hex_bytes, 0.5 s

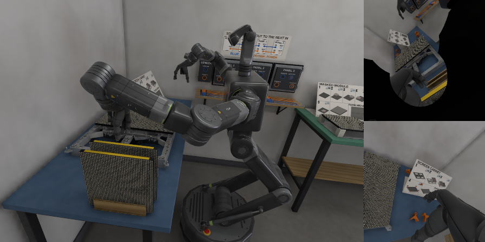R 21 325 1306, 1 100 -1, -80 1 60, 94, tips 14 -7 124, 24 101 126, 6 102 126, -10 40 66, -22 39 59. L -185 349 578, -1 99 -14, -11 -14 -98, 42, tips 15 -19 124, 24 -75 125, 6 -76 125, -10 -40 66, -21 -39 60. Base. Camera 651, 3 44 90, 100 -7 0

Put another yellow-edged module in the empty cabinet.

8377F77F17F67F38000558008008008008008008008008008008008008008008007F082A8208078018008FF8008008008008008008008008008008008008008008007D275C800
